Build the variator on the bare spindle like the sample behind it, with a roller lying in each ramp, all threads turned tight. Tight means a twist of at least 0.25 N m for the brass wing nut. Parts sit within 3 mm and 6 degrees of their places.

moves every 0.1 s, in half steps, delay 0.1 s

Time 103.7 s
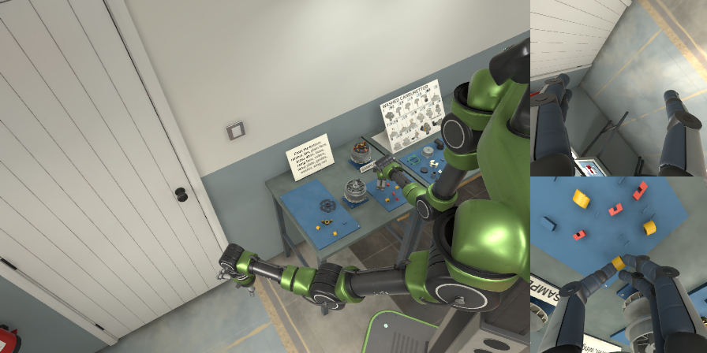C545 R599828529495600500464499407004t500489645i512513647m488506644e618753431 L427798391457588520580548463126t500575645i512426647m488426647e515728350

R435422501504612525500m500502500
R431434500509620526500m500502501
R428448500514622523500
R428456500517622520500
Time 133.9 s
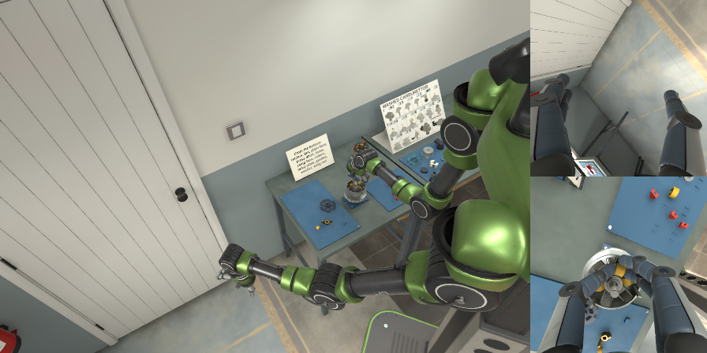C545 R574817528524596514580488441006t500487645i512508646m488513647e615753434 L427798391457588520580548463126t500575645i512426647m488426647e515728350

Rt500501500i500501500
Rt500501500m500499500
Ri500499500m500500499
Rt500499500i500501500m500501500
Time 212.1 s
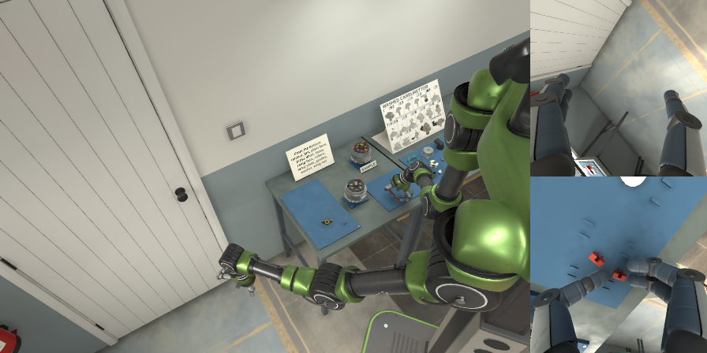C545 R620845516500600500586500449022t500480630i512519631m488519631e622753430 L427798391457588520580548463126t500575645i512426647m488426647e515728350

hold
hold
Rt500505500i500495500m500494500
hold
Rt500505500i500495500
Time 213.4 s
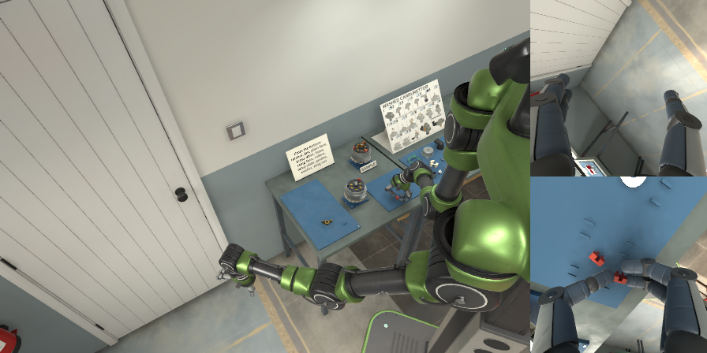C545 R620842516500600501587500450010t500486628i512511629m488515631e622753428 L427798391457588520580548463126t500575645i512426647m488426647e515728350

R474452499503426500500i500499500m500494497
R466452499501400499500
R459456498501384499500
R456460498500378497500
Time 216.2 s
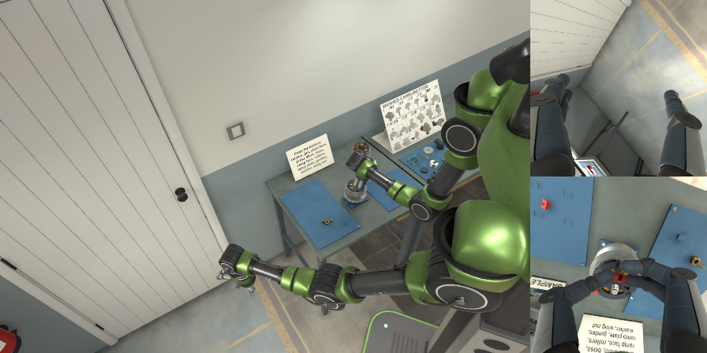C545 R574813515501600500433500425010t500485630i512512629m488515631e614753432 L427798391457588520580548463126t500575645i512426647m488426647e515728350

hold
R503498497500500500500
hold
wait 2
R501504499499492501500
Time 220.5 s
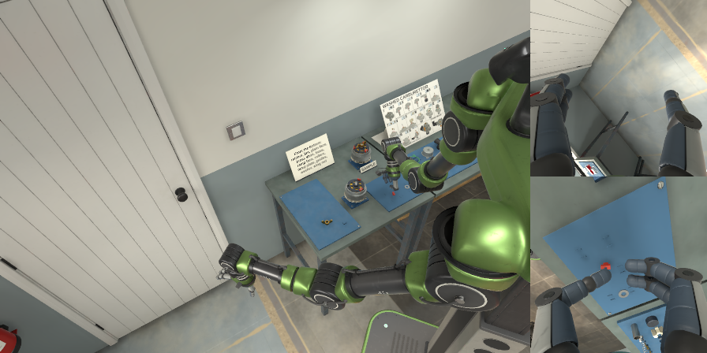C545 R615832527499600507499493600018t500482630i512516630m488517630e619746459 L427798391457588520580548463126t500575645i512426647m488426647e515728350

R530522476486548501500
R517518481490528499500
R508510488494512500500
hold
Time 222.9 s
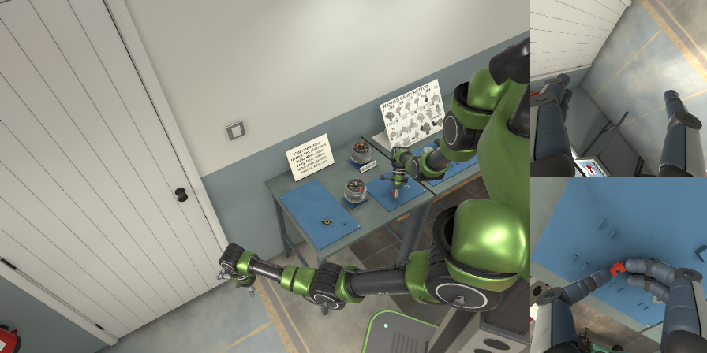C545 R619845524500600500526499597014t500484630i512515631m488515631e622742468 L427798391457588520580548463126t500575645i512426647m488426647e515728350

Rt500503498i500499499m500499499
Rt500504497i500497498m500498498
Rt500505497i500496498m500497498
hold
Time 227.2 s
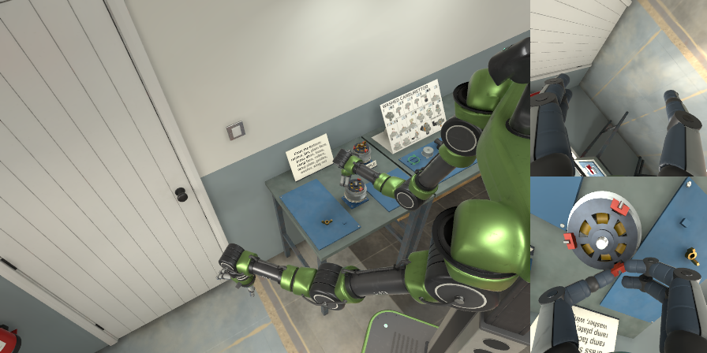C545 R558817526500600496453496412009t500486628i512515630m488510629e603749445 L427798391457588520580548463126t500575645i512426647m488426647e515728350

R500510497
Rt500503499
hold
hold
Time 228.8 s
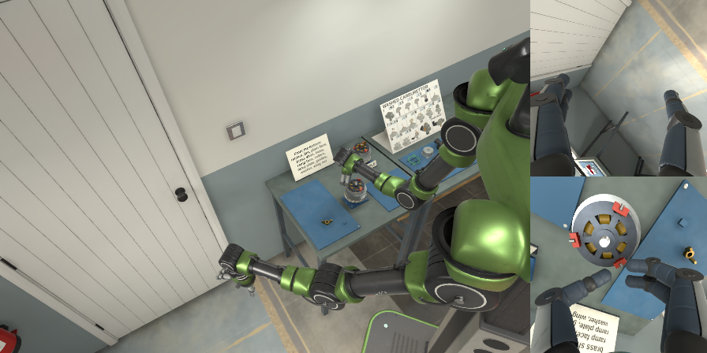C545 R560812526500600496453496412017t500482630i512517631m488516630e605750444 L427798391457588520580548463126t500575645i512426647m488426647e515728350

R604476510503510500500
R627496511504512498500
R633512514504514498500
R635524514504514498500
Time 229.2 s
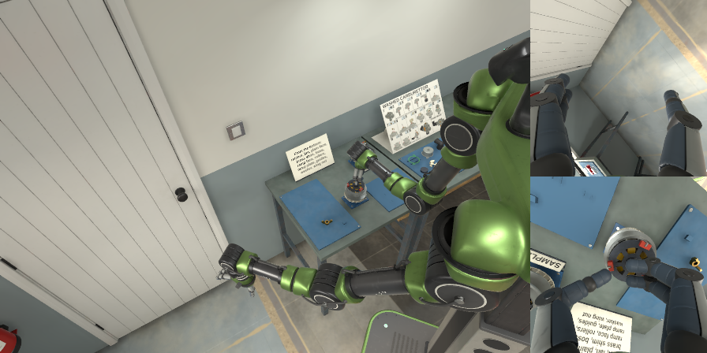C545 R581810528500600498447498415017t500482630i512517631m488516630e612752438 L427798391457588520580548463126t500575645i512426647m488426647e515728350

R633532514503512497500
R631536512503512497500
R628542513504512498500
R628546513504512498500
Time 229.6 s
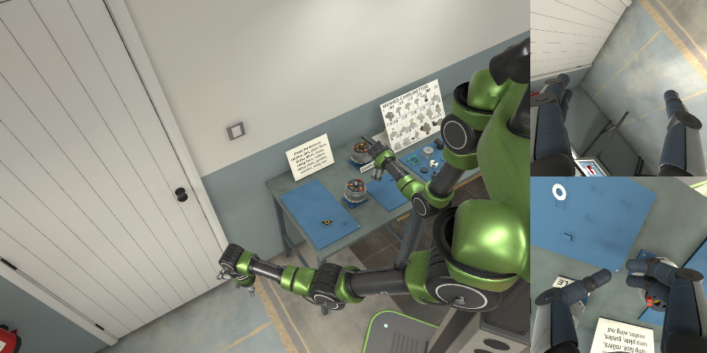C545 R604816531500600500440500420017t500482630i512517631m488516630e617753434 L427798391457588520580548463126t500575645i512426647m488426647e515728350

R628550513505512497500
R624556511504512496500
R615560512503512497500
R598560510503510497500
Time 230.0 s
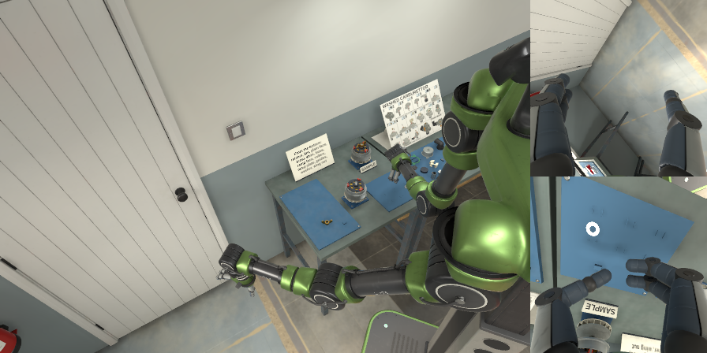C545 R626827534501600501435502424017t500482630i512517631m488516630e620753435 L427798391457588520580548463126t500575645i512426647m488426647e515728350

R578556508
R550546504504504498500
R527534500
R510518498
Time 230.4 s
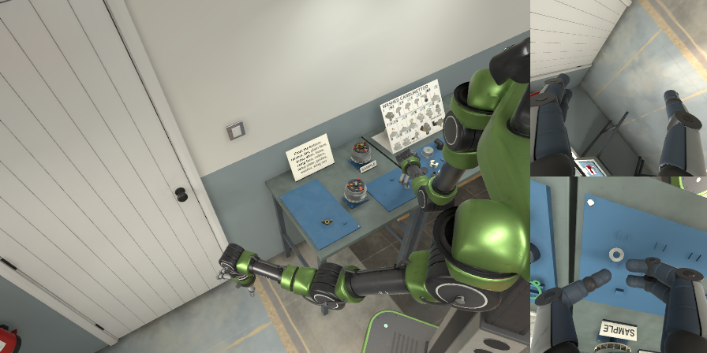C545 R637836535502600503432503427017t500482630i512517631m488516630e621752439 L427798391457588520580548463126t500575645i512426647m488426647e515728350

R504506498
hold
hold
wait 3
R501506499t500493500i500507500m500508501
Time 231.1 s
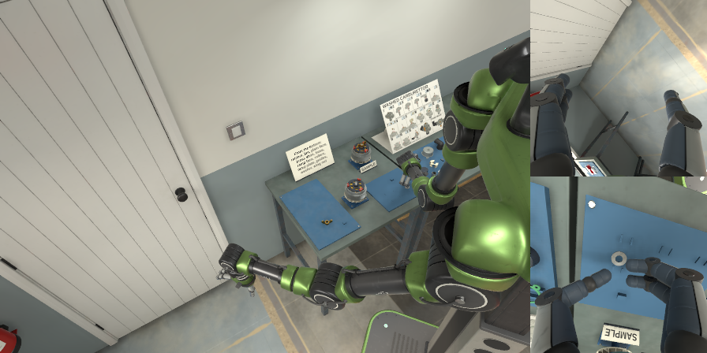C545 R638837535502600503432504427017t500482630i512517631m488516630e621752439 L427798391457588520580548463126t500575645i512426647m488426647e515728350

R503516497
R503524497m500507500
R503528497
R504528496497500500500
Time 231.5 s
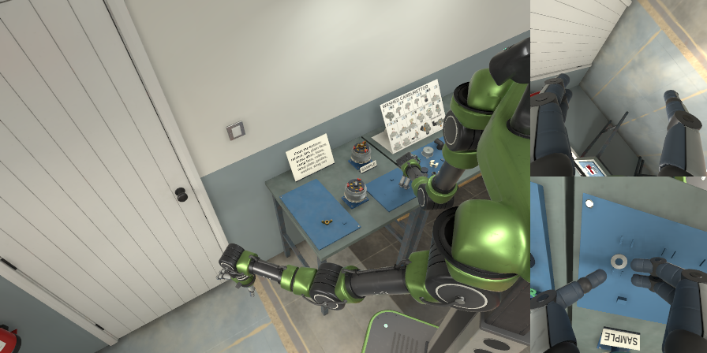C545 R638841535502600503432504427031t500476630i512524631m488524631e622752441 L427798391457588520580548463126t500575645i512426647m488426647e515728350

R503528497
R503522500
R501516499
R501508499
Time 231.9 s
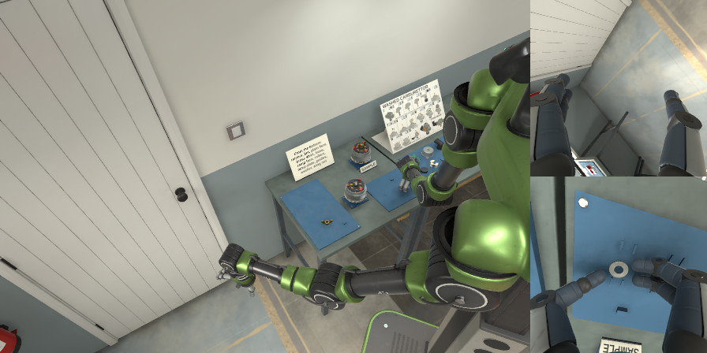C545 R638845535502600502432503427032t500475630i512524631m488524630e622751444 L427798391457588520580548463126t500575645i512426647m488426647e515728350

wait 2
Rt500499500
hold
Rt500504500i500496500m500496500
Rt500505500i500495500m500495500
hold
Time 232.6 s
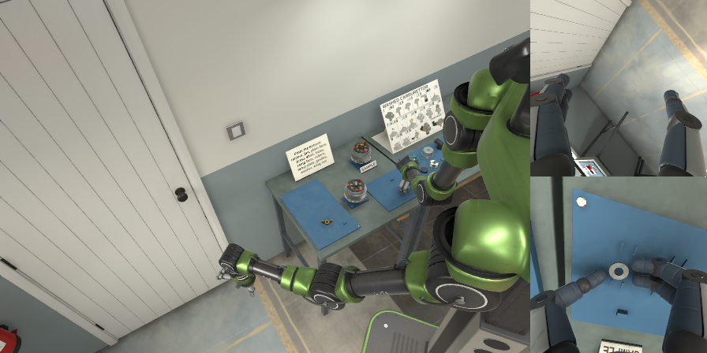C545 R638846535502600502432503427029t500477629i512523631m488523630e622751444 L427798391457588520580548463126t500575645i512426647m488426647e515728350

Rt500505500i500495500m500495500
Rt500505500i500495500m500495500
Ri500495500m500495500
Rt500505500i500495500m500495500
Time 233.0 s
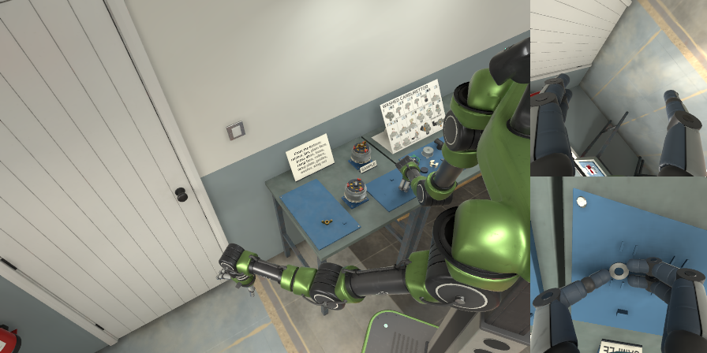C545 R638846535502600502432503427017t500483629i512517631m488517630e622751444 L427798391457588520580548463126t500575645i512426647m488426647e515728350

Rt500505500i500495500m500495500
Ri500500499m500500501
Rt500501499i500498498m500499499
Rt500503497i500496497m500497497
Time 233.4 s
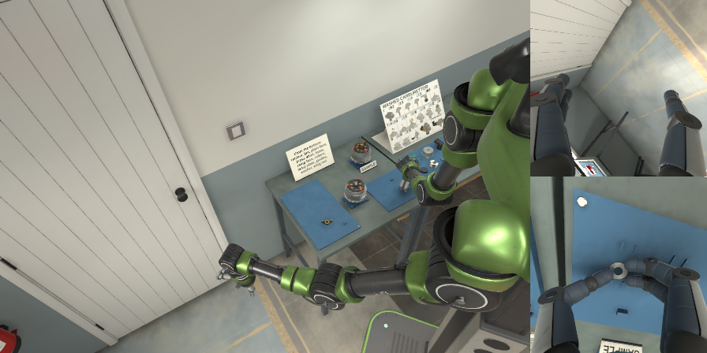C545 R638845535502600502432503427014t500485630i512516632m488515632e622751444 L427798391457588520580548463126t500575645i512426647m488426647e515728350

Rt500502498
Rt500503498m500496498
Ri500496499
hold
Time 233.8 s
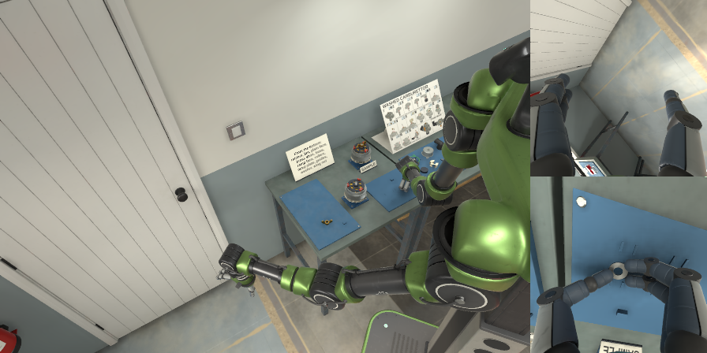C545 R638846535502600502432503427014t500484629i512516631m488515630e622751444 L427798391457588520580548463126t500575645i512426647m488426647e515728350

hold
R501486499
R500474497
R487460496
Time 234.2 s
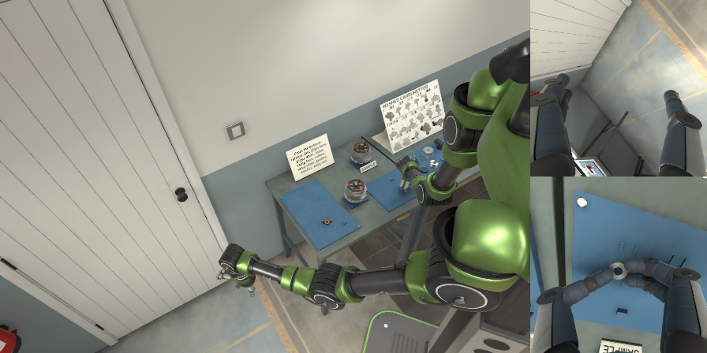C545 R638844535502600502432503427014t500484629i512515631m488515631e622751443 L427798391457588520580548463126t500575645i512426647m488426647e515728350

R469452496
R437440495501500499500
R409434494
R389432492
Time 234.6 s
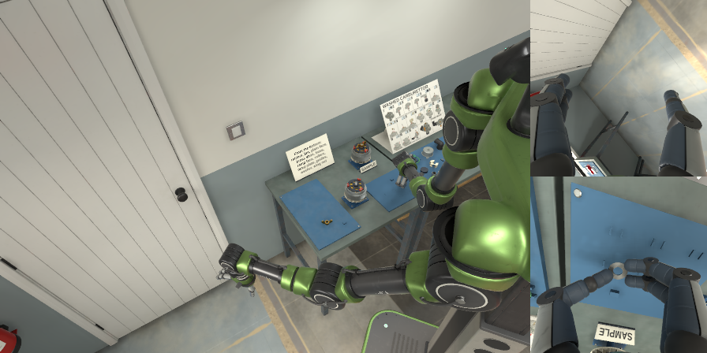C545 R628834535503600502432504427014t500484629i512515631m488515631e620752438 L427798391457588520580548463126t500575645i512426647m488426647e515728350

R381432493
R378436493
R375440493
R375442493
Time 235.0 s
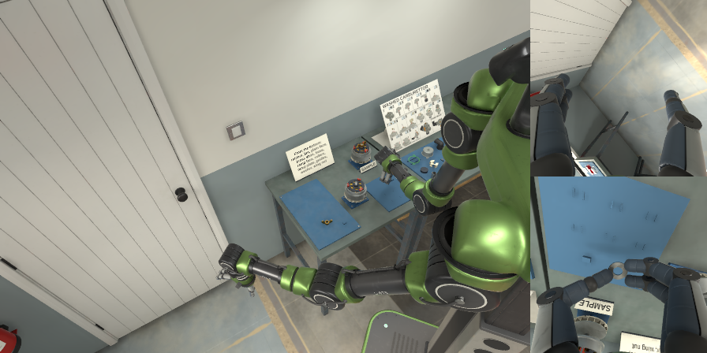C545 R606823534504600503432504427014t500484629i512515631m488515631e616752437 L427798391457588520580548463126t500575645i512426647m488426647e515728350

R375444493501500501500
R375444493
R376448491
R389456492
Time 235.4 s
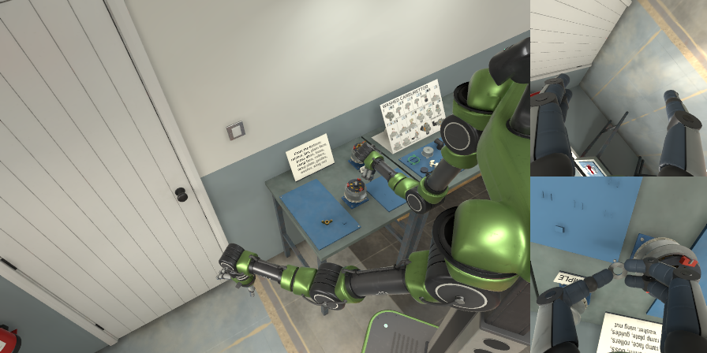C545 R584813533503600504432505427014t500484629i512515631m488515631e610751441 L427798391457588520580548463126t500575645i512426647m488426647e515728350

R406468494
R433480494
R457490497
R479496497
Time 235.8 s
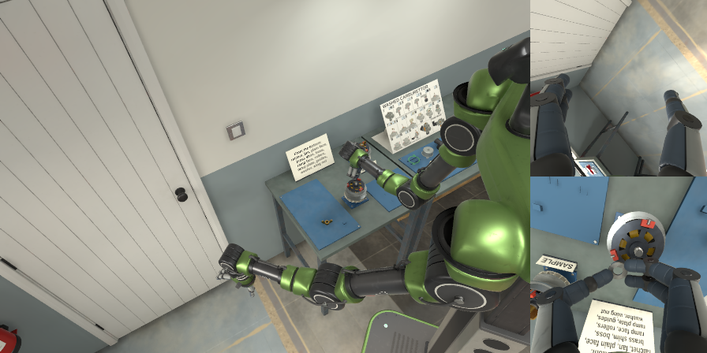C545 R569809532503600504432505427014t500484629i512515631m488515631e605749445 L427799391457588520580548463126t500575645i512426647m488426647e515728350

hold
hold
hold
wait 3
R503500484500500497500
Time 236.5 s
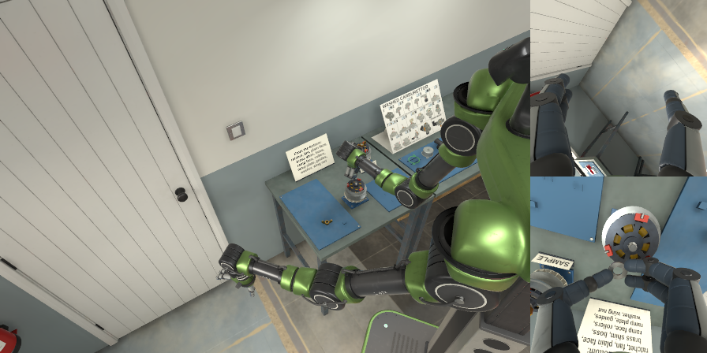C545 R568809532503600503432505427014t500484629i512515631m488515631e604749446 L427798391457588520580548463126t500575645i512426647m488426647e515728350

R504502471498500496500
R503504460497500495500
R502506459497500495500
R502514467497500495500
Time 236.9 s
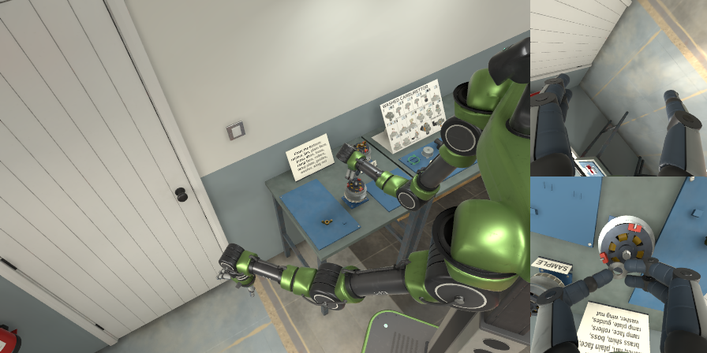C545 R569810526506600502432505427014t500484629i512515631m488515631e605750443 L427798391457588520580548463126t500575645i512426647m488426647e515728350

R502520480
R501520490
R501518496
R501514499
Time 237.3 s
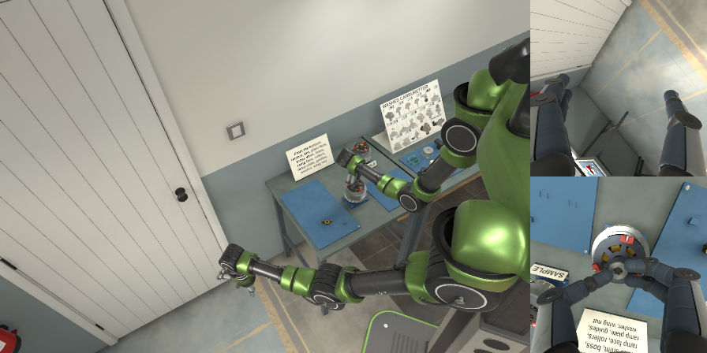C545 R569813524508600501432506427014t500484629i512515631m488515631e605750442 L427798391457588520580548463126t500575645i512426647m488426647e515728350

R501512499
R501514499
R503516497
R501512499
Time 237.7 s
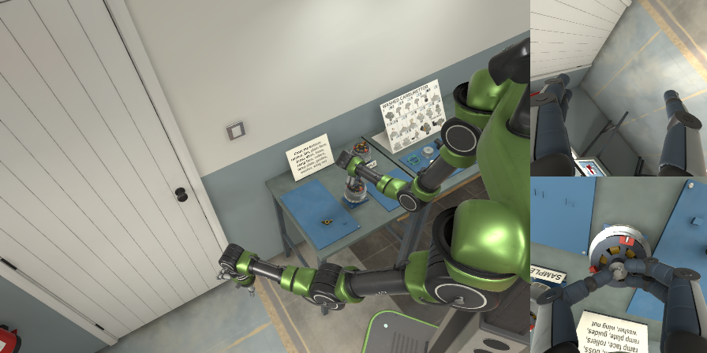C545 R569816524508600501432506427014t500484629i512515631m488515630e605750442 L427798391457588520580548463126t500575645i512426647m488426647e515728350

hold
hold
hold
Rt500503499i500497499m500498499
Rt500501500i500499500m500499500
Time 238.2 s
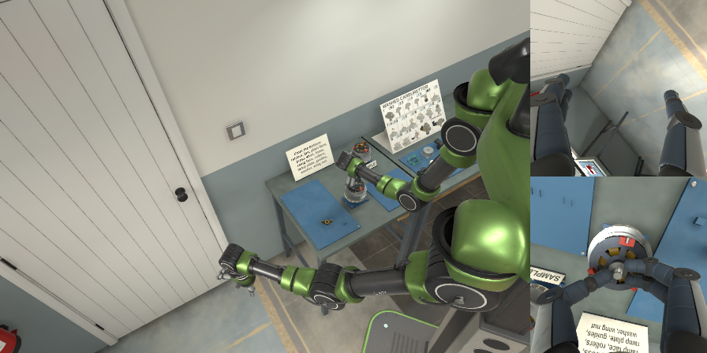C545 R569817524507600501432506427014t500484629i512515631m488515630e605750442 L427798391457588520580548463126t500575645i512426647m488426647e515728350

Rt500499500i500501500m500501500
Rt500498500i500503500m500503500
Rt500496500i500504500m500504500
Rt500493500i500507500m500508500
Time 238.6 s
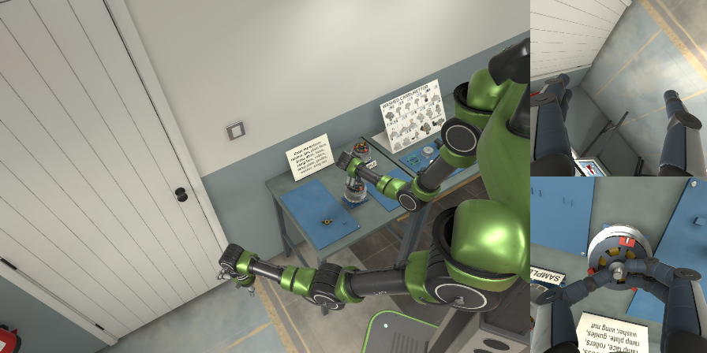C545 R569817524507600501432506427017t500482629i512517631m488517630e605750442 L427798391457588520580548463126t500575645i512426647m488426647e515728350

hold
hold
Rt500498500
hold
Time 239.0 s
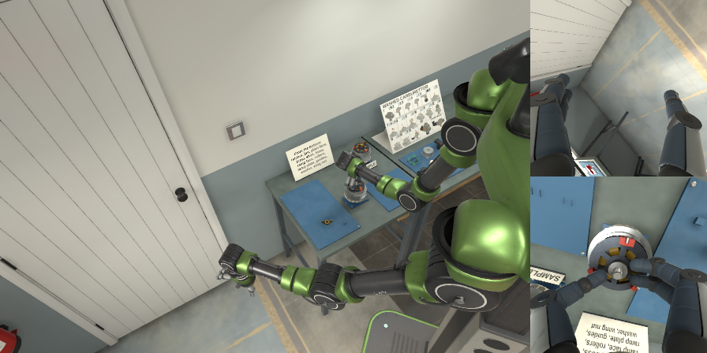C545 R569817524507600501432506427029t500476629i512523631m488523631e605750442 L427798391457588520580548463126t500575645i512426647m488426647e515728350

R503496497
R503482497
R498468496500498500500
R486460485499492501500
R469464469499482501500
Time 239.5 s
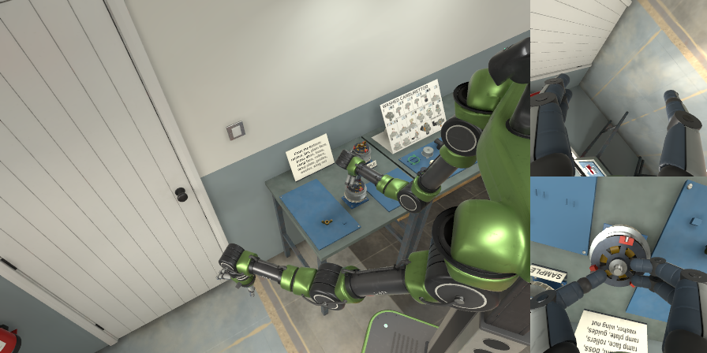C545 R568813523507600501433506426030t500476629i512523631m488523631e606750442 L427798391457588520580548463126t500575645i512426647m488426647e515728350

R443484447500468503500
R424506429500458503500
R412526419500450503500
R407538415499448504500
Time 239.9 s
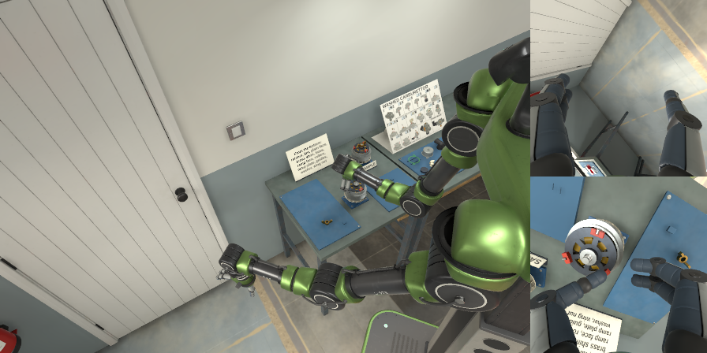C545 R555813512506600502452505412030t500476629i512523631m488523631e607751436 L427798391457588520580548463126t500575645i512426647m488426647e515728350

R407548415499448504500
R410556417497450506500
R416564423497454506500
R422568428497456506500
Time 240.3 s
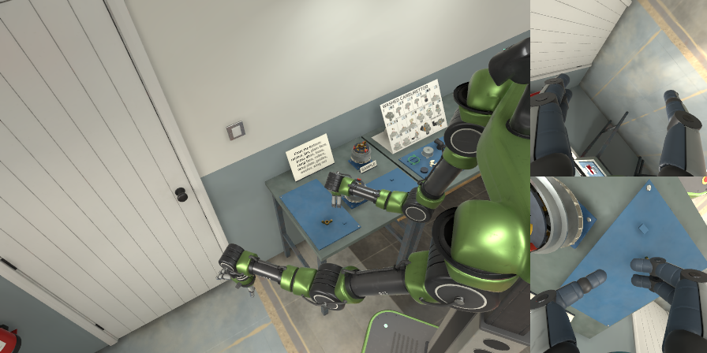C545 R539823498503600503482503402030t500476629i512523631m488523631e606752432 L427798391457588520580548463126t500575645i512426647m488426647e515728350

R436568440497464503500
R452562455497472503500
R470550473497484503500
R486536485500490503500
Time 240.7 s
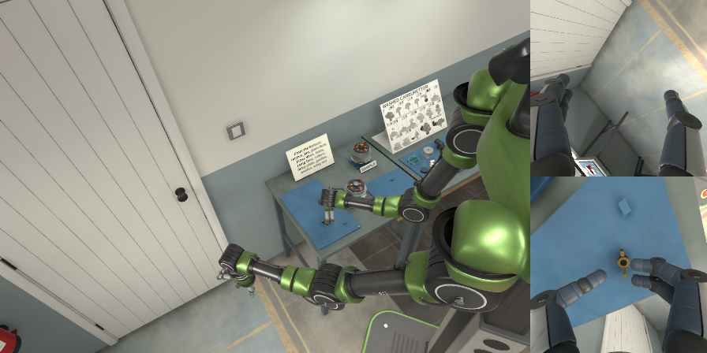C545 R529834489501600502501502400030t500476629i512523631m488523631e601751432 L427799391457588520580548463126t500575645i512426647m488426647e515728350

R495520493500496503500
hold
hold
hold
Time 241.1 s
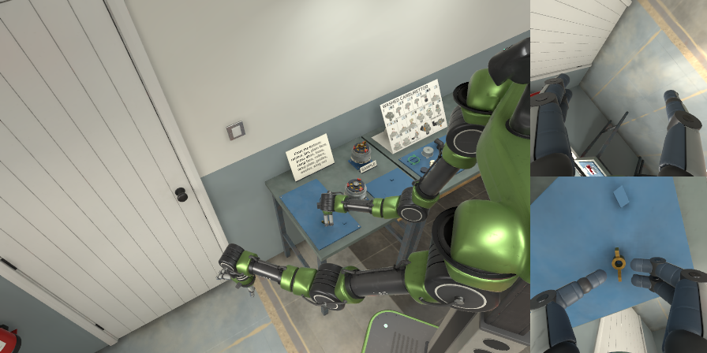C545 R528837488500600502503502400030t500476629i512523631m488523631e601751432 L427798391457588520580548463126t500575645i512426647m488426647e515728350

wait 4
R503498500
hold
R501498501
R501498501
hold
hold
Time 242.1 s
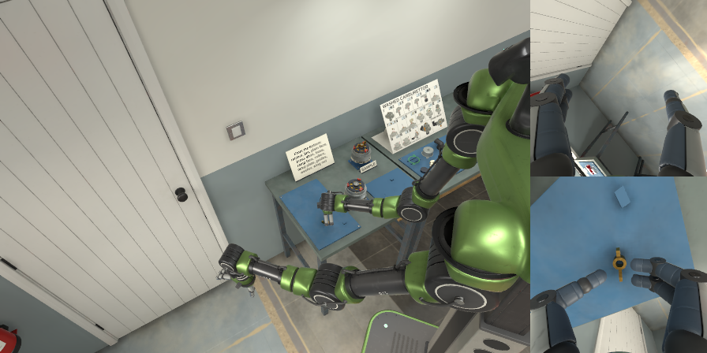C545 R528837488500600502503502400030t500476629i512523631m488523631e601751433 L427798391457588520580548463126t500575645i512426647m488426647e515728350

R500510500
R500522500
R497532500
R500536500500498500500
R500532500
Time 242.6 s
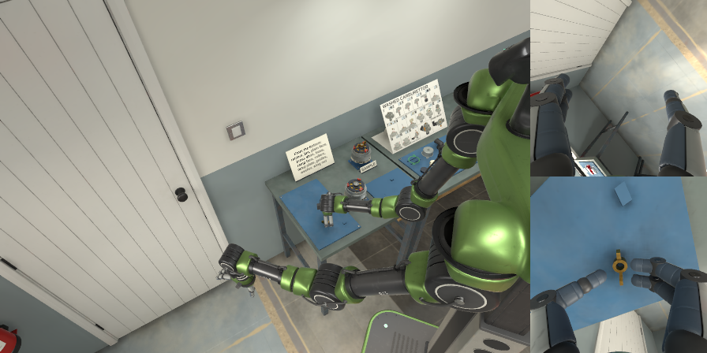C545 R527841489500600502503502400030t500476629i512523631m488523631e598750434 L427798391457588520580548463126t500575645i512426647m488426647e515728350

R501526499
R501514499
hold
hold
